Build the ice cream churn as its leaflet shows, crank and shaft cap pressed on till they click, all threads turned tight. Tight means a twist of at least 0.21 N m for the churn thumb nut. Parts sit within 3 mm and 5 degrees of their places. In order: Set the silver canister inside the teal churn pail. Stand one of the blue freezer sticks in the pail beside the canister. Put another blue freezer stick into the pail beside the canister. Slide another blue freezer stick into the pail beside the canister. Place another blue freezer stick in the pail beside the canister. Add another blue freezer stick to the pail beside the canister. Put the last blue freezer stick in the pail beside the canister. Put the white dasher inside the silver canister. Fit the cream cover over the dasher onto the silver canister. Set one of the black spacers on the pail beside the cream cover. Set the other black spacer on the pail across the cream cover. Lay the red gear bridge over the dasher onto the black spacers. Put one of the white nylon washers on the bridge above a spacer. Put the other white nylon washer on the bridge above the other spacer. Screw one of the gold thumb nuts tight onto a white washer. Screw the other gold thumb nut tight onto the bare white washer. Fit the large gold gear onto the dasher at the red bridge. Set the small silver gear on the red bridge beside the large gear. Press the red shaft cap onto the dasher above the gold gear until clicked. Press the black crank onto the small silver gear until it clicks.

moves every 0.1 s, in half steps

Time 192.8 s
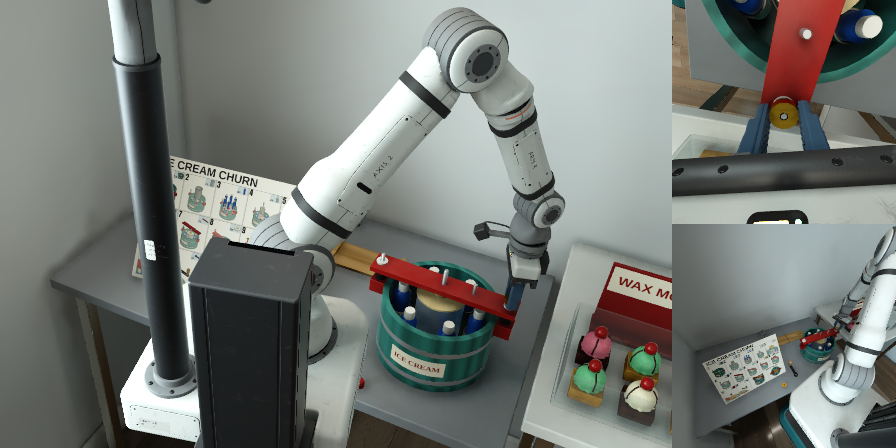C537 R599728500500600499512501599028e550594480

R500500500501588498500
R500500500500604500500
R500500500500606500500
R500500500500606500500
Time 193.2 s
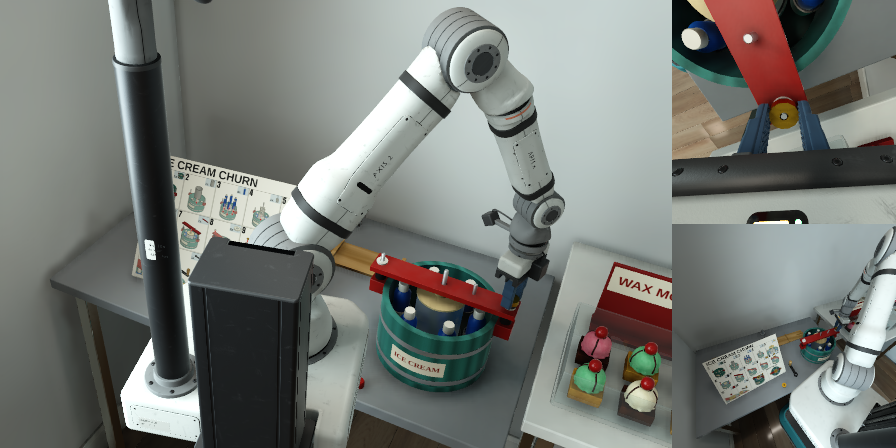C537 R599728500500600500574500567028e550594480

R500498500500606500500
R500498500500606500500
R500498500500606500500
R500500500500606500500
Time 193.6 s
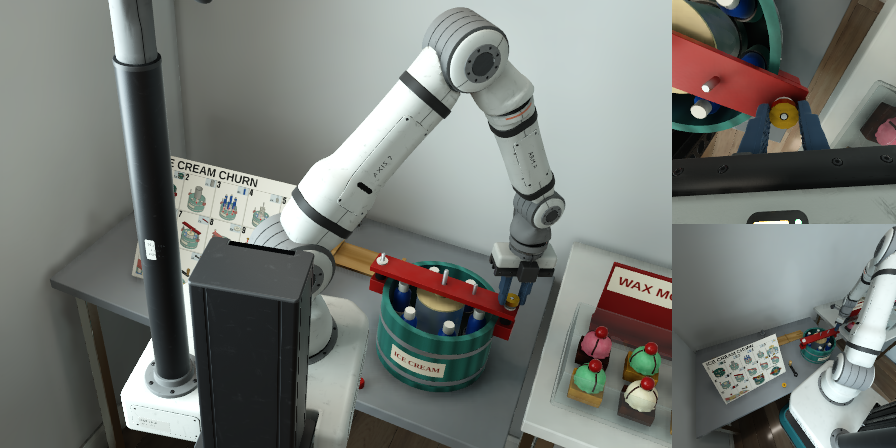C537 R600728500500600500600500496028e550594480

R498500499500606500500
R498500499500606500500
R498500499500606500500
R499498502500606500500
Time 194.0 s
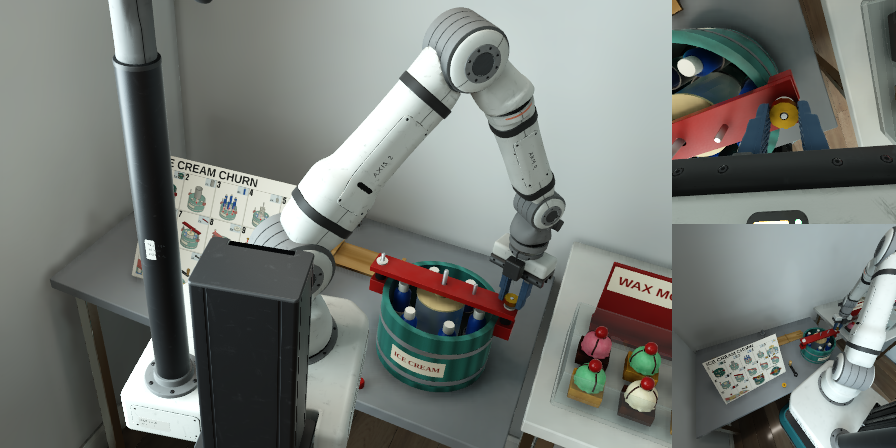C537 R600729500500600500567500426028e550594480

R499498502500606500500
R499498502500606500500
R499498502500606500500
R499498502500606500500
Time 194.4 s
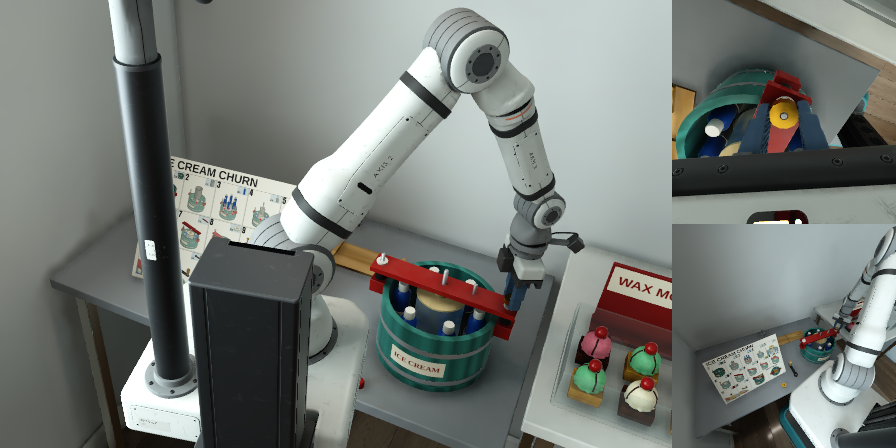C537 R600729500500600500495500400028e550594480

R499498502500606500500
R499498502500606500500
R499498502500606500500
R499498502500606500500
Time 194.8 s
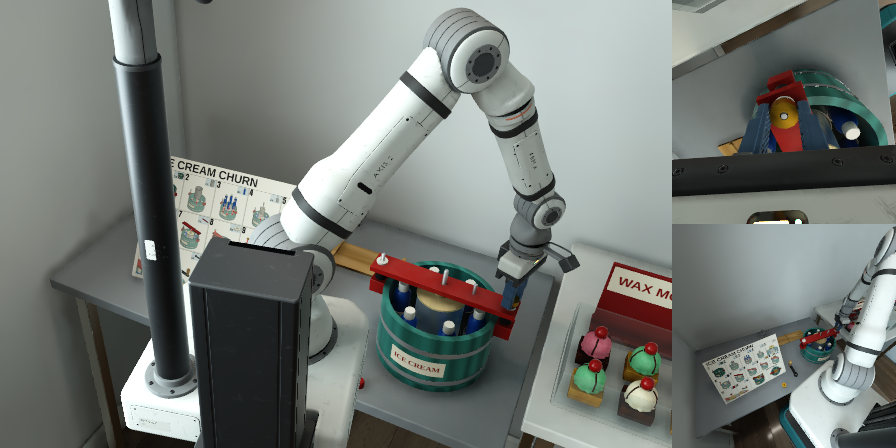C537 R600729500500600500426500433028e550594480

R499498502500606500500
R499498502500606500500
R499498502500606500500
R499498502500606500500
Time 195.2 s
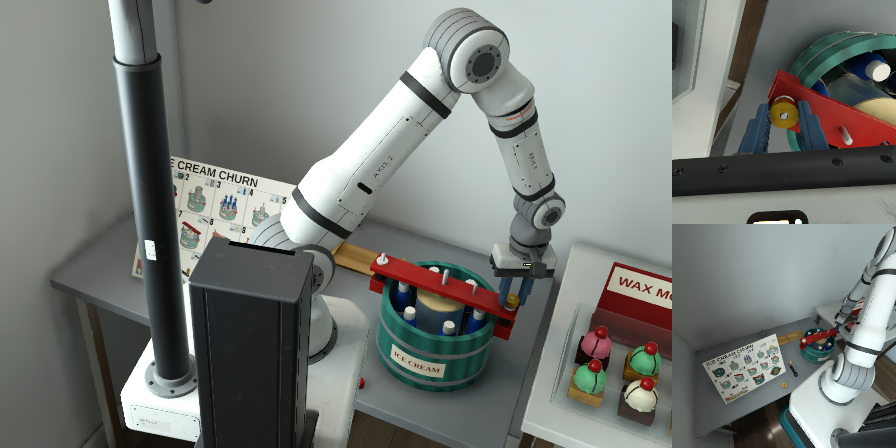C537 R600729500500600500400500505028e550594480

R499498502500606500500
R499498502500606500500
R499498502500598500510
R499498502500562500509
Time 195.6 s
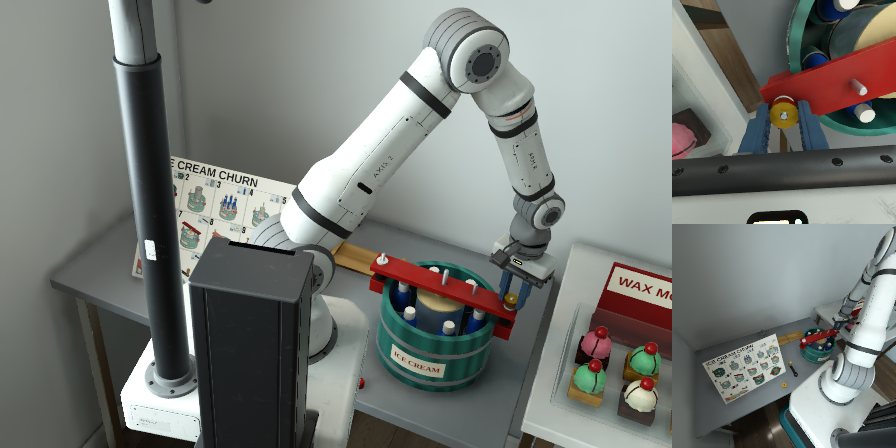C537 R600729500500600500431500573028e550594480

hold
R500500500
R500500500500492500500
R500500500500456500500
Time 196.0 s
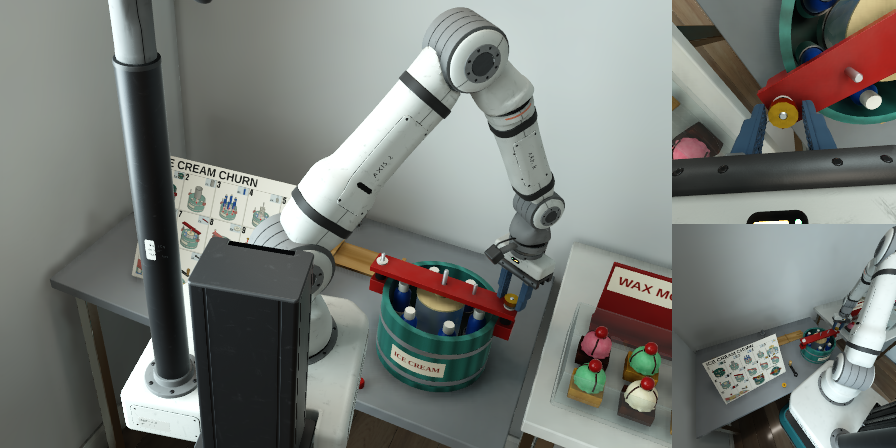C537 R599729500500600500437500578037e550594480

R500500500500418500500
R500500500500398500500
R500500500500394500500
R500500500500394500500
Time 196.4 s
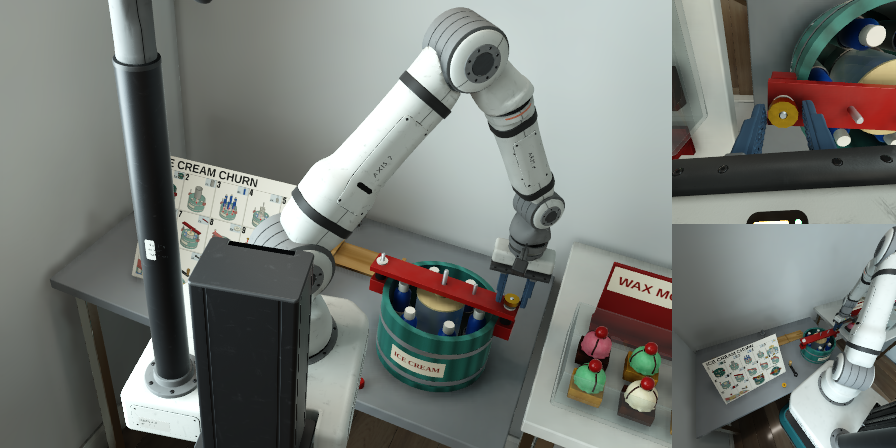C537 R599729500500600500402500520037e550594480

R500500500500394500500
R500500500500394500500
R500498500500394500500
R500498500500396500500
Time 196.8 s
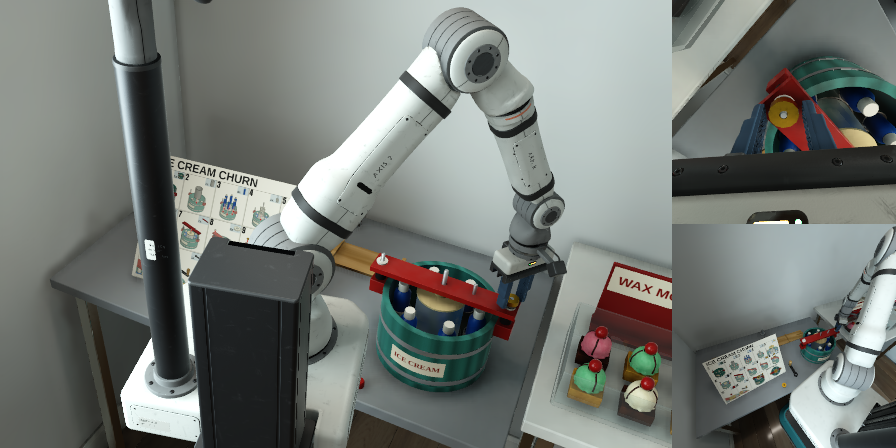C537 R599729500500600500416500445037e550594480

R500500500500396500500
R500500500500394500500
R500500500500394500500
R500500500500394500500
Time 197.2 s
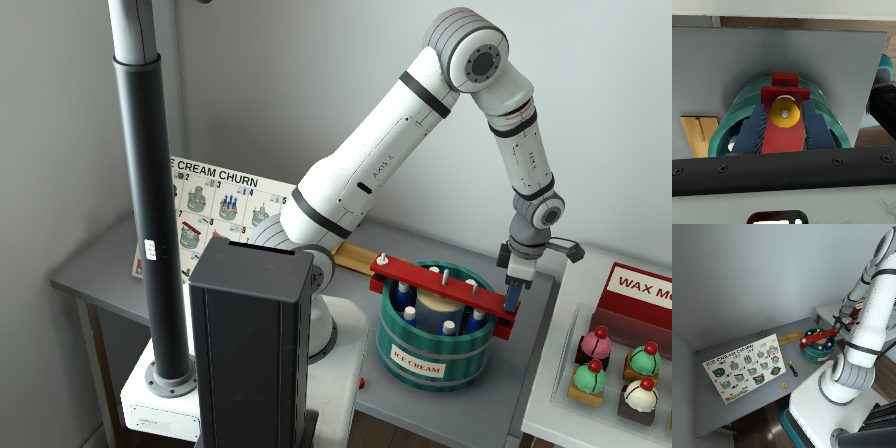C537 R599729500500600500479500402037e550594480

R501500498500394500500
R501500498500394500500
R500500500500394500500
R500500500500394500500
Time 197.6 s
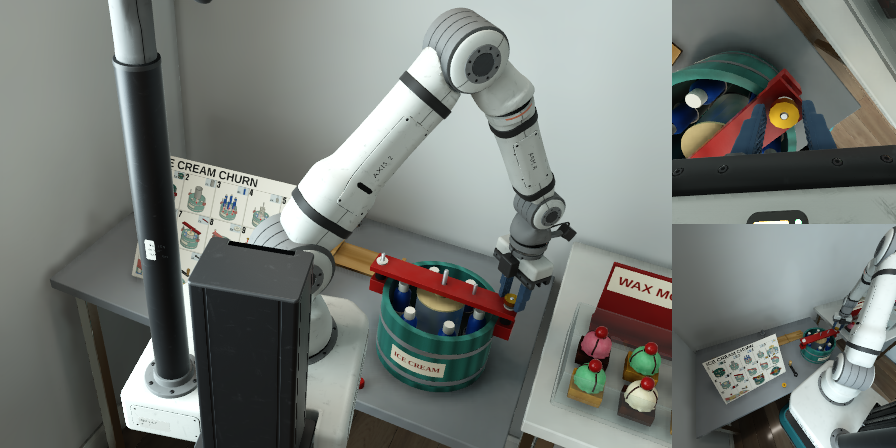C537 R600729500500600500555500416037e550594480

R500500500500394500500
R500498500500394500500
R500498500500394500500
R500500500500394500500
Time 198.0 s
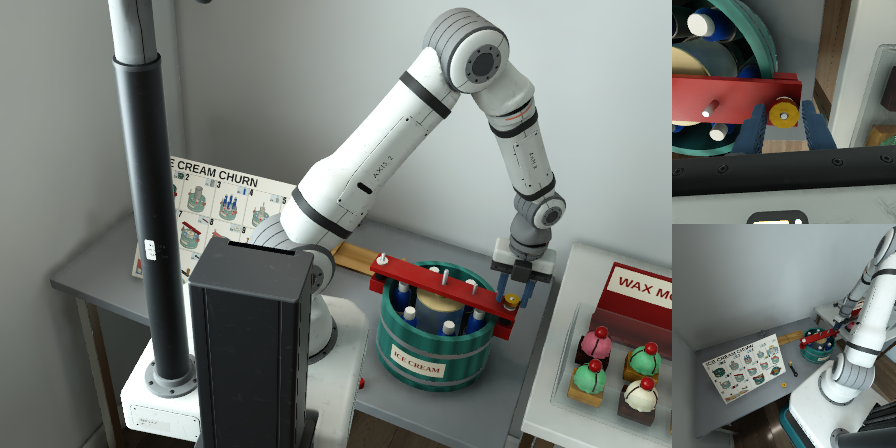C537 R600728500500600500598500480037e550594480

R500500500500394500500
R500500500500394500500
R500500500500394500500
R500500500501396498500
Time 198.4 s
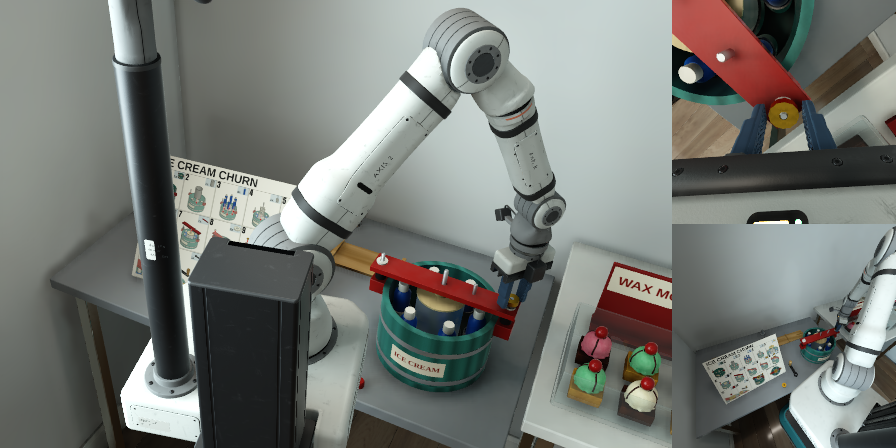C537 R600729500500600500584500555037e551594480

R500500500501396498500
R498500499500394500500
R498500499500400500500
R500500500500438500500
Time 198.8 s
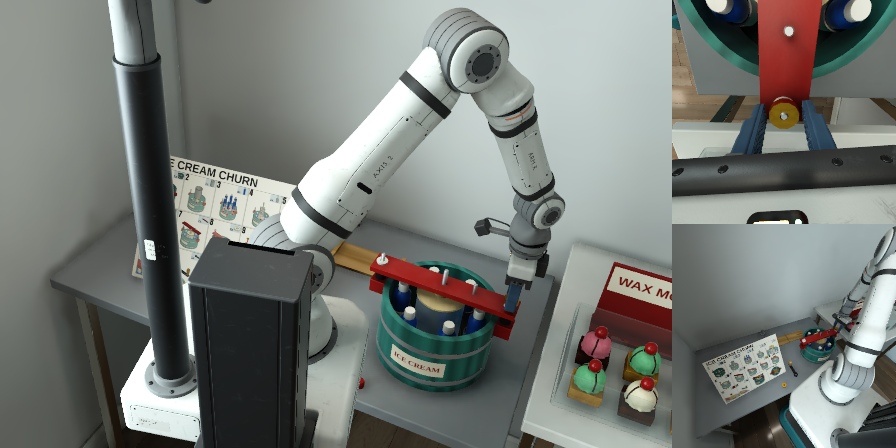C537 R599729500500600500522500597037e550594480

R500498500500478500500
hold
R500500500500500500486
R500500500
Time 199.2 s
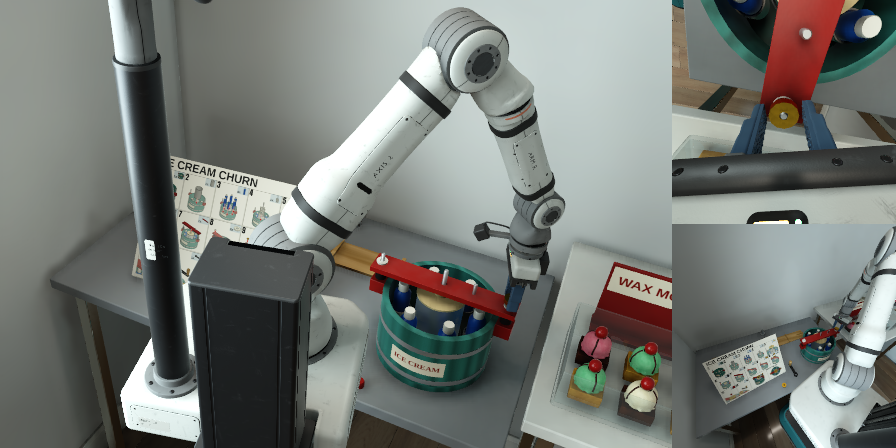C537 R599729500500600500512500599036e550594480

hold
hold
hold
hold
R500500500500544500500
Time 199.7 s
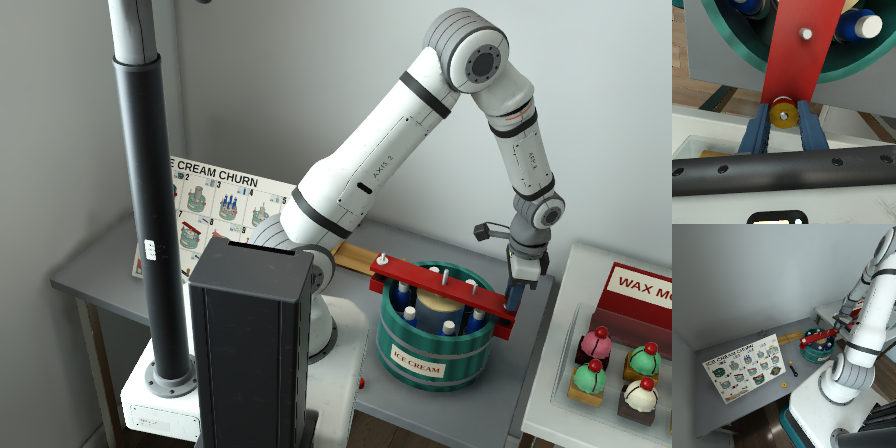C537 R599729500500600500512500599028e550594480

R500500500500588500500
R500500500500604500500
R500500500500604500500
R500500500500606500500
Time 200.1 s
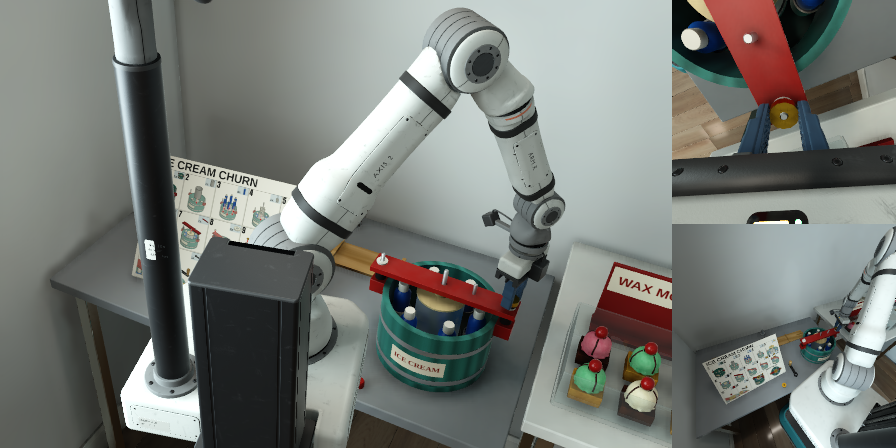C537 R599729500500600500574500568028e550594480

R500500500500606500500
R500500500500606500500
R500500500500606500500
R500500500500606500500
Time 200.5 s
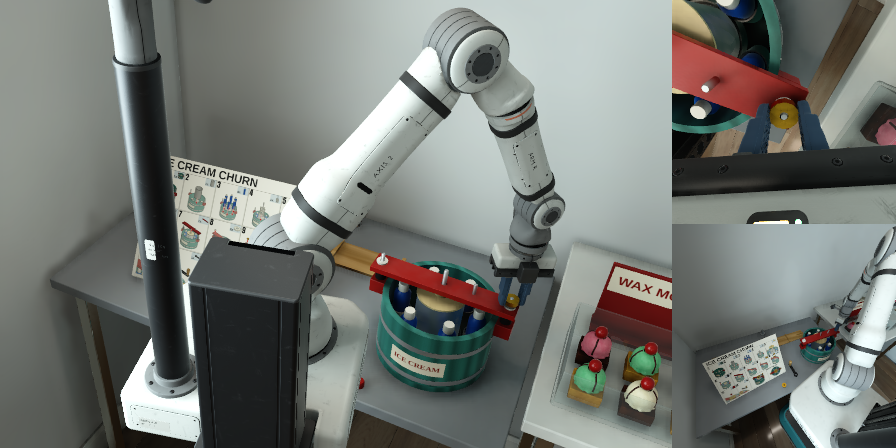C537 R600729500500600500600500496028e550594480

R498500499500606500500
R498500499500606500500
R498500499500606500500
R498500499500606500500
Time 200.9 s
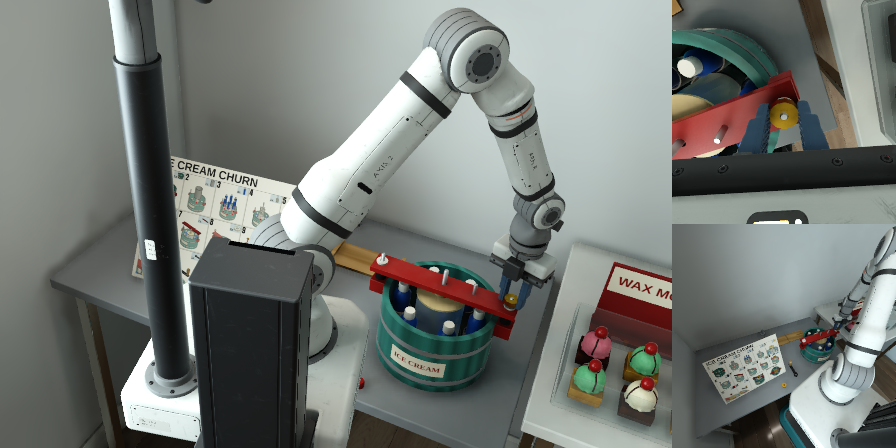C537 R600729500500600500568500426028e550594480

R497500500500606500500
R497500500500606500500
R497500500500606500500
R497500500500606500500
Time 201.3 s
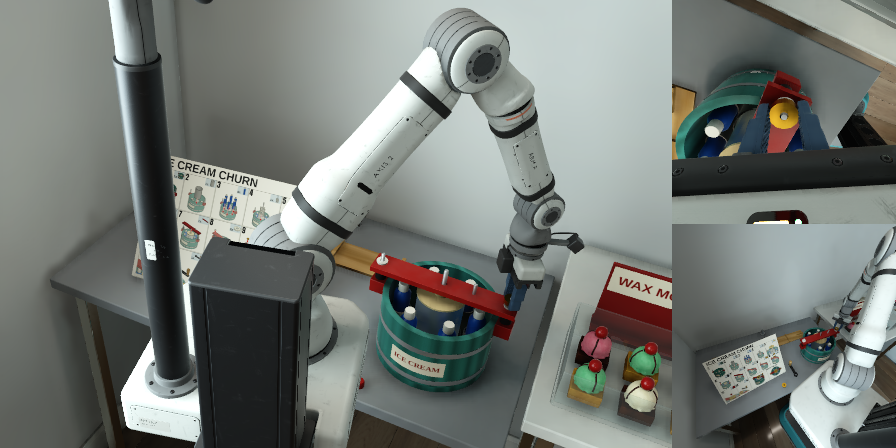C537 R600729500501600500496500400028e550594480

R497500500500606500500
R497500500500606500500
R499500502500606500500
R499500502500606500500
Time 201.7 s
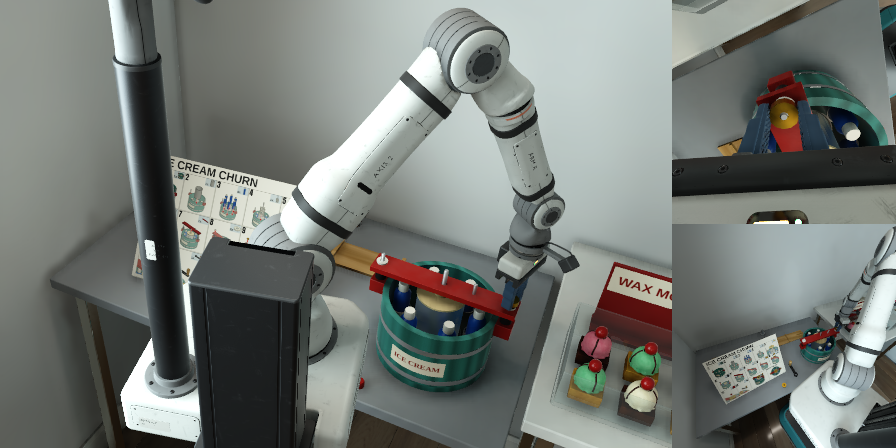C537 R600729499501600500426500432028e551594480

R499500502500606500500
R499500502500606500500
R499500502500606500500
R499500502500606500500
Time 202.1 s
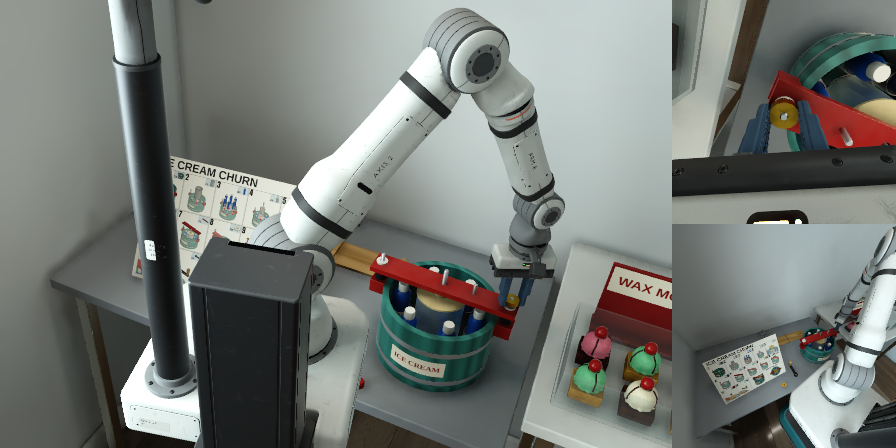C537 R600729499500600500400500505028e551594480

R499500502500606500500
R499500502500606500500
R499500502500598500510
R499500502500562500509
